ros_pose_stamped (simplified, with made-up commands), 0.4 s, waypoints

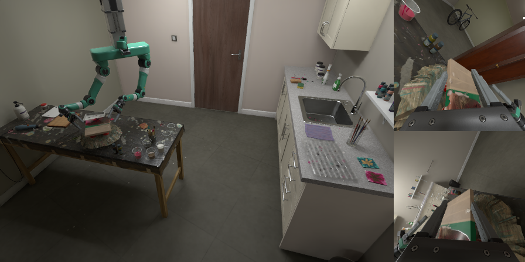R 325 -513 210, 84 42 -35, -8 -53 -84, 59. L 361 -270 210, 68 -65 -35, -8 -54 84, 59. Base. Camera 2130 -394 1225, -71 39 -58, 49 87 -1
right_pose: {position: {x: 0.3255, y: -0.5130, z: 0.2099}, orientation: {x: -0.778, y: 0.260, z: -0.403, w: 0.407}}
right_gripper: {position: 0.0590}
left_pose: {position: {x: 0.3615, y: -0.2699, z: 0.2099}, orientation: {x: 0.809, y: 0.143, z: 0.338, w: 0.459}}
left_gripper: {position: 0.0590}
base: {forward: 0.0000, left: 0.0000, turn_left: 0.000}

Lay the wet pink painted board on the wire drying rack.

right_pose: {position: {x: 0.3371, y: -0.5082, z: 0.1716}, orientation: {x: -0.777, y: 0.263, z: -0.405, w: 0.405}}
left_pose: {position: {x: 0.3727, y: -0.2860, z: 0.1719}, orientation: {x: 0.810, y: 0.138, z: 0.335, w: 0.462}}
base: {forward: 0.0000, left: -0.0001, turn_left: -0.001}
